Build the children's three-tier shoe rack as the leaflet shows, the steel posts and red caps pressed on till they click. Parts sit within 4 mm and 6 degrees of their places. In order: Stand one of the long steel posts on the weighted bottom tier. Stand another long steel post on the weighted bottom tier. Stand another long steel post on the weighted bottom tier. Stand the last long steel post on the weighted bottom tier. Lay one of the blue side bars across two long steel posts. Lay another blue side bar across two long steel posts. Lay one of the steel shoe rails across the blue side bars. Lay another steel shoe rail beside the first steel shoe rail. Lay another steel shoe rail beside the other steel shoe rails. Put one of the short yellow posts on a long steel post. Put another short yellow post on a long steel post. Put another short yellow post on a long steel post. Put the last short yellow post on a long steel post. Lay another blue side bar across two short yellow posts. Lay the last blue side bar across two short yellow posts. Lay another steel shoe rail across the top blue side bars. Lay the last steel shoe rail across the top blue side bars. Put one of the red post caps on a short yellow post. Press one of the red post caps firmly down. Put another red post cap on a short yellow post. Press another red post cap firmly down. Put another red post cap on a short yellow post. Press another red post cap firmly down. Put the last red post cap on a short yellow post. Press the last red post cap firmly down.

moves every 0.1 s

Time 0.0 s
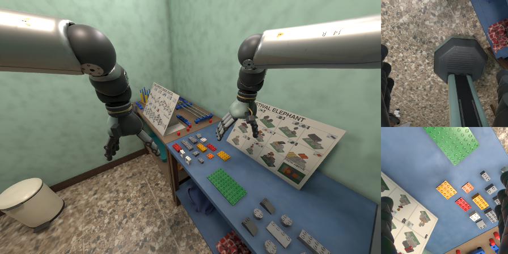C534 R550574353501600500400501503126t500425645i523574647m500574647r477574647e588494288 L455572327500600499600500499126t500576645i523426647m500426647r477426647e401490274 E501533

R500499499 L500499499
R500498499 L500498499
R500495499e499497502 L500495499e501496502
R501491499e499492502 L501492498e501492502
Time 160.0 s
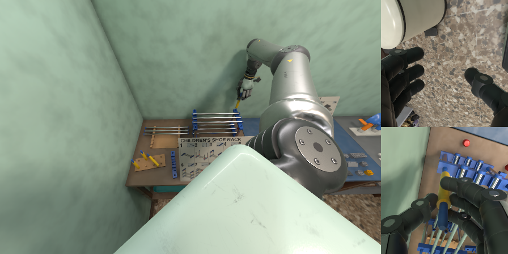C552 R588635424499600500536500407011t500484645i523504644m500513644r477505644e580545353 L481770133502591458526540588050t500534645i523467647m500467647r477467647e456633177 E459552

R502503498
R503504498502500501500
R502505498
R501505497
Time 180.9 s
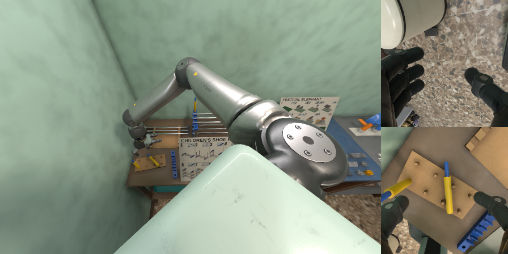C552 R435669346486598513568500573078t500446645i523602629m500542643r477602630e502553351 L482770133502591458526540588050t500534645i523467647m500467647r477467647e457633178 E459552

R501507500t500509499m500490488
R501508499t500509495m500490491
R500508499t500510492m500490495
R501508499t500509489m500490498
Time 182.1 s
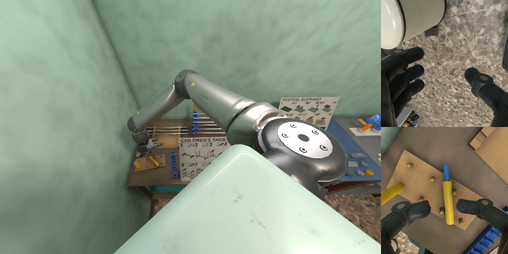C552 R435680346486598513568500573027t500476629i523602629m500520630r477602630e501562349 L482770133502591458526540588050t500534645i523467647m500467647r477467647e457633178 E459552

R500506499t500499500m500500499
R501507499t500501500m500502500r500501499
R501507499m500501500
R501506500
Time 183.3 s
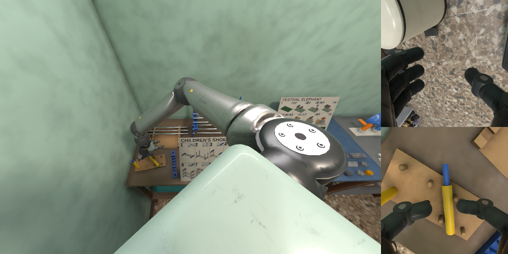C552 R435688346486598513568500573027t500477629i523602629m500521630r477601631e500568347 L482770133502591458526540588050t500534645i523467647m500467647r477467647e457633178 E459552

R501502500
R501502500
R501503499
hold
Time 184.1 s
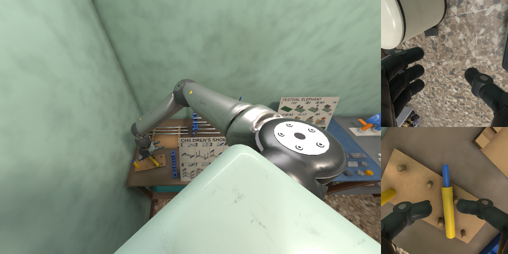C552 R435690346486598513568500573027t500477629i523602629m500521630r477601631e500569347 L482770133502591458526540588050t500534645i523467647m500467647r477467647e457633178 E459552

R502521503
R502525502e500522492
R502523500e503524492
R501518500
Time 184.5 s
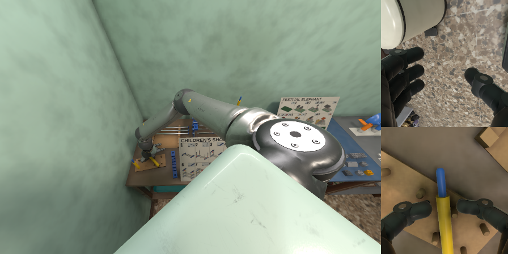C552 R435700347486598513568500573027t500477629i523602629m500521630r477601631e500578344 L482770133502591458526540588050t500534645i523467647m500467647r477467647e457633178 E459552

R501513499
R501509499
R501504500
hold
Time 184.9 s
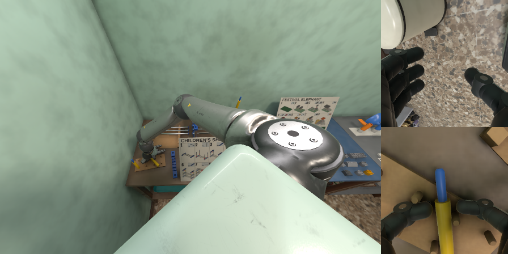C552 R435704348486598513568500573026t500477628i523602629m500521629r477601631e499581342 L482770133502591458526540588050t500534645i523467647m500467647r477467647e457633178 E459552

Rt500500501
Rr500501498
Rt500502500i500499501m500497500r500500499
Ri500495504m500496499r500497503
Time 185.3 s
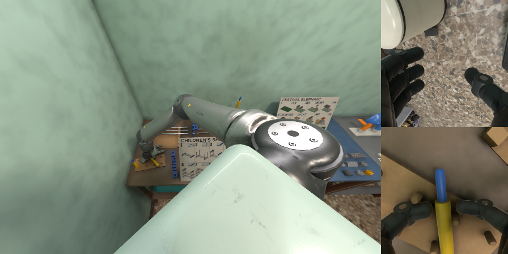C552 R435704348486598513568500573024t500478628i523602630m500520629r477598633e499581342 L482770133502591458526540588050t500534645i523467647m500467647r477467647e457633178 E459552

Ri500493506r500496503
Rt500502500i500493505m500497500r500496503
Ri500494505m500498500r500495504
Rt500502500i500494504m500498500r500494505
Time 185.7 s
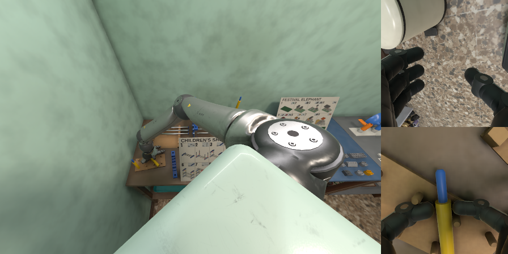C552 R435704348486598513568500573019t500480627i523594636m500516628r477596635e499581342 L482770133502591458526540588050t500534645i523467647m500467647r477467647e457633178 E459552

Rt500502500i500493504m500498500
R502501500t500502500i500496502m500498500r500495503
R502500499t500502500i500495503m500498500
R502498499t500503501i500494503m500498500r500496503
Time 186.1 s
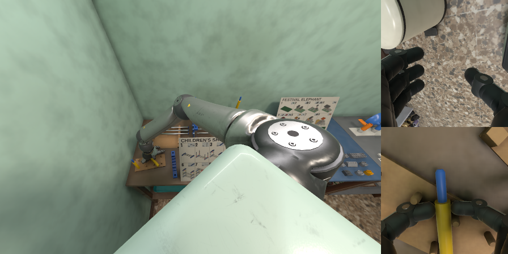C552 R435704347486598514568499573016t500481627i523587640m500514628r477595636e499581342 L482770133502591458526540588050t500534645i523467647m500467647r477467647e457633178 E459552

R501495499r500493504
R501493499t500503500i500496502m500498500r500493504
R502491500r500495503
R502491500t500501500i500502499m500498500r500496502
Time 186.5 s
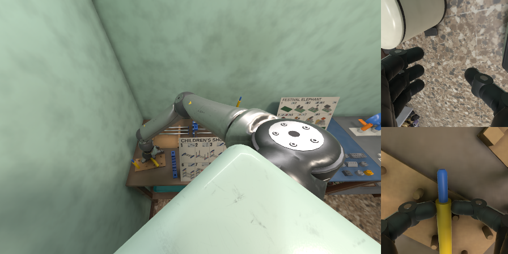C552 R436701347486598513568500573014t500483628i523583643m500514629r477588640e500579343 L482770133502591458526540588050t500534645i523467647m500467647r477467647e457633178 E459552

R501493500i500505497r500499500
R501495499t500502500i500506497r500501499
R501496499i500505497r500504498
Ri500504498
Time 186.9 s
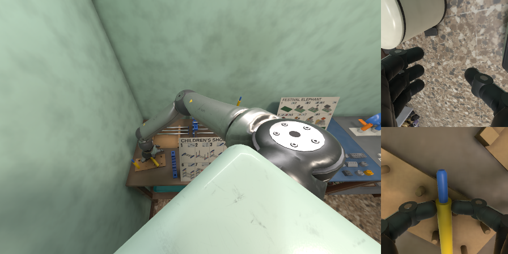C552 R436700347486598513568500573014t500483629i523589639m500514630r477589639e500578344 L482770133502591458526540588050t500534645i523467647m500467647r477467647e457633178 E459552

hold
hold
R501496499
R501493499
R502488498r500501499
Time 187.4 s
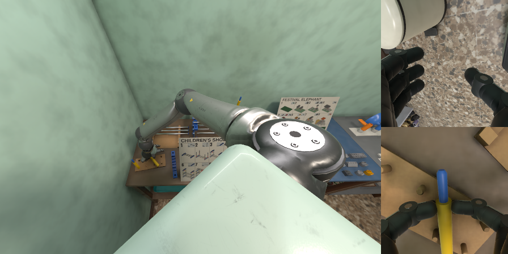C552 R436698347486598513568500573014t500483629i523591638m500514630r477590639e501577345 L482770133502591458526540588050t500534645i523467647m500467647r477467647e457633178 E459552

R504484497i500501499m500498500r500502499
R506481495i500502498m500499500r500503498
R507480493i500503498r500503498
R509481492t500501500i500504498r500503498
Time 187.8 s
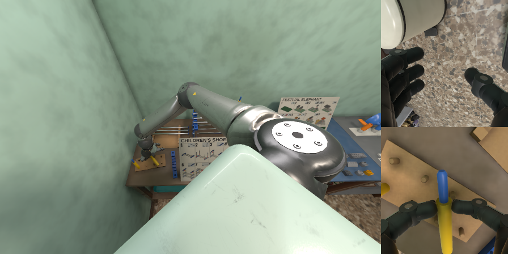C552 R438691345486598514568500573014t500483629i523592637m500515630r477593637e504572348 L482770133502591458526540588050t500534645i523467647m500467647r477467647e457633178 E459552

R510483491i500503498
R511485490i500502498r500502498
R513486488i500503497r500502499
R514488488
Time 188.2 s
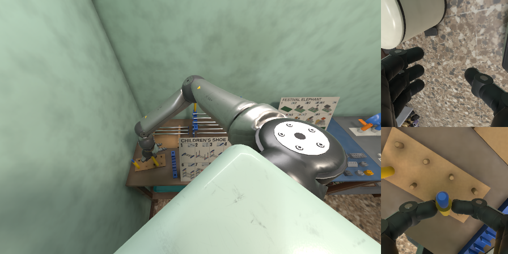C552 R442684341486598514568500573014t500483629i523593637m500515630r477595635e508567352 L482770133502591458526540588050t500534645i523467647m500467647r477467647e457633178 E459552

R514490487
R514493487i500506495r500501499
R513495488r500502498
R510497492
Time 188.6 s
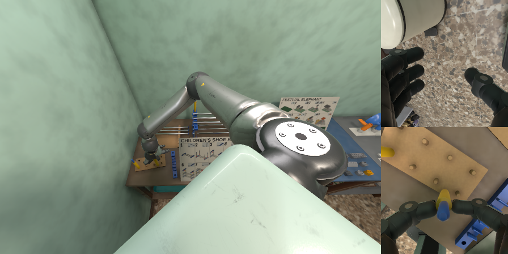C552 R448681336486598513568500573014t500483629i523595636m500515630r477597634e511566354 L482770133502591458526540588050t500534645i523467647m500467647r477467647e457633178 E459552

R507498494r500500499
hold
hold
hold
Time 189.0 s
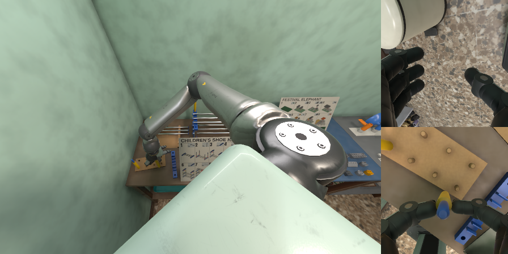C552 R450681334486598513568500573014t500483629i523596635m500515630r477597633e512565354 L482770133502591458526540588050t500534645i523467647m500467647r477467647e457633178 E459552

hold
R501490499r500501500
R501481499
R501474500
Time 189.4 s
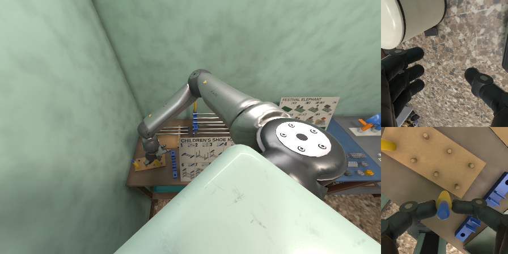C552 R450677334486598513568500573014t500483629i523596635m500515630r477598632e513563355 L482770133502591458526540588050t500534645i523467647m500467647r477467647e457633178 E459552

R501469500r500499501
R501460499
R503453501501501500500
R509448506501501501500
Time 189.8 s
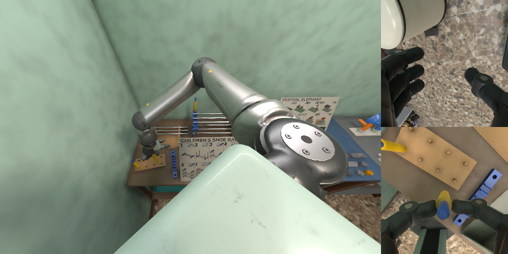C552 R450660334485598514569500573014t500483629i523596635m500515630r477598633e516553357 L482770133502591458526540588050t500534645i523467647m500467647r477467647e457633178 E459552

R517447512501501501500
R528455522502501501500
R538466529503502502500e552477508
R544478534503502502500e559485505
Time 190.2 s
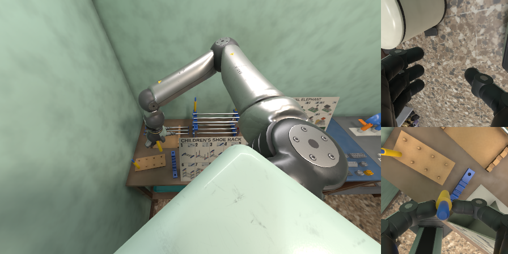C552 R462640343483597517570500571014t500483629i523596635m500515630r477598633e534541361 L482770133502591458526540588050t500534645i523467647m500467647r477467647e458633178 E459552

R546486536503502502500e563493501
R547493537503502502500
R547497537503502502500
R549499538504503502500
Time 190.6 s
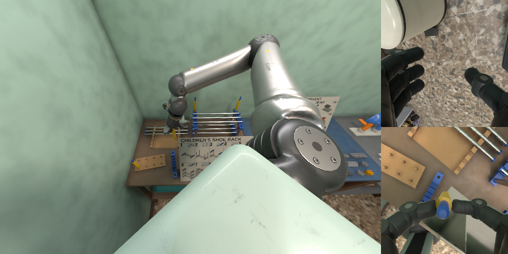C552 R482636359480596522572499569014t500483629i523596635m500515630r477598633e562540359 L482770133502591458526540588050t500534645i523467647m500467647r477467647e456633177 E459552

R548499537504503502500
R546499535503502502500
R542499533503502502500
R538500529503502501500
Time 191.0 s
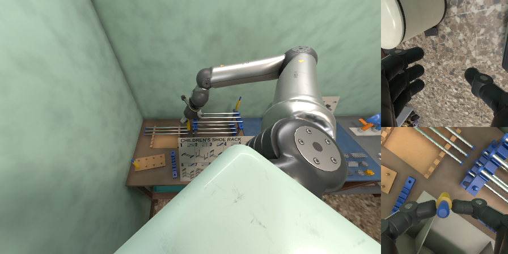C552 R502636375478594527575499566014t500483629i523596635m500515630r477598633e587545349 L481770133502591458526540588050t500534645i523467647m500467647r477467647e455633177 E459552

R532501524502501501500
R522502517
R514503510501500500500
R506501504m500498499
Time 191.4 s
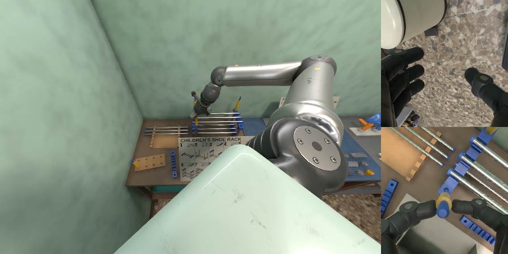C552 R512638384477593528575499566014t500483629i523596635m500515630r477598633e596548343 L481770133502591458526540588050t500534645i523467647m500467647r477467647e455633177 E459552

R501499500501501500500
R499499499
hold
hold
